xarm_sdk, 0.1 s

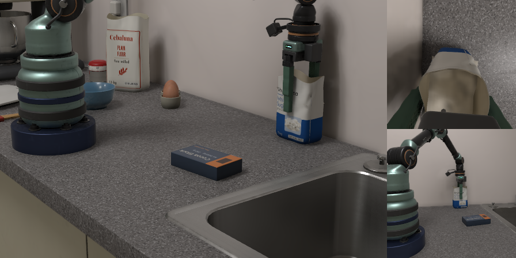R 526 23 79, 1 0 -100, -81 -58 -1, 62. Camera 265 -1288 414, 2 96 -29, 100 -2 0
arm.set_servo_cartesian([525.6, 23.1, 79.0, -179.7, -0.2, -54.2])
arm.set_gripper_position(659)

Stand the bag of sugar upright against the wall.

arm.set_servo_cartesian([525.7, 23.4, 78.2, -179.8, -0.2, -54.2])
arm.set_gripper_position(850)
